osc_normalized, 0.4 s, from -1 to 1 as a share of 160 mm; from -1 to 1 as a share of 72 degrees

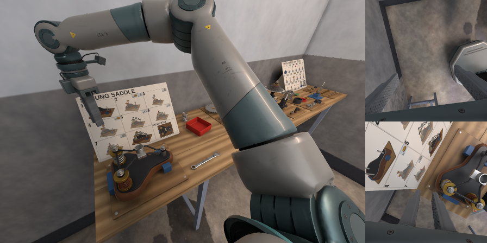R 632 -52 215, 0 0 -100, -98 -21 0, 26. L 384 489 186, 0 -1 -100, -16 -99 1, 128. Base. Head -38 35. Camera 124 -52 488, 64 -51 -57, -62 -79 0

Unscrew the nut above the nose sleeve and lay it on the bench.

[-0.259, -0.278, -0.125, -0.003, -0.004, -0.610, 0.59, 0.000, 0.000, 0.000, 0.000, 0.000, 0.000, -1.00, 0.000, 0.000, 0.000, 0.000, 0.000]
